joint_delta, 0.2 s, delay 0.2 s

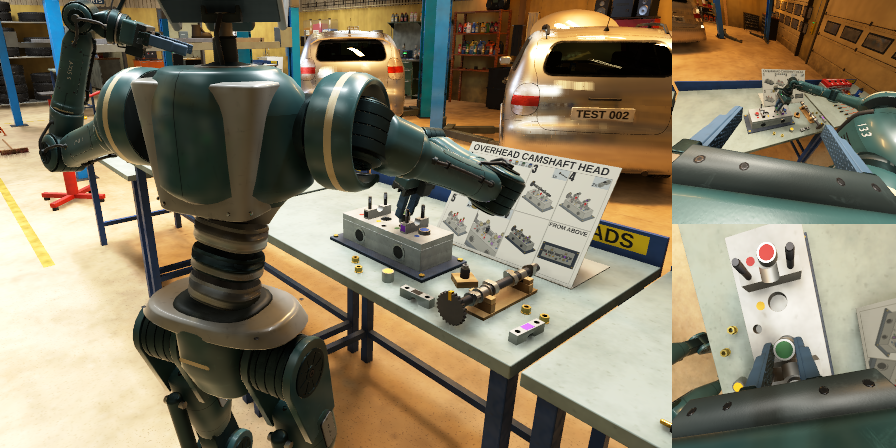R joints 58 37 -60 89 -108 80 -21, 534 -149 126, 15 31 -94, 90 -44 0, 29. L joints 16 66 61 133 -48 88 7, 239 270 531, 55 -77 -31, -81 -58 0, 110. Torso joints 489. Base. Camera -661 -530 554, 84 41 -35, 43 -90 -1

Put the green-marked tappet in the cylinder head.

R491498499488499486489490
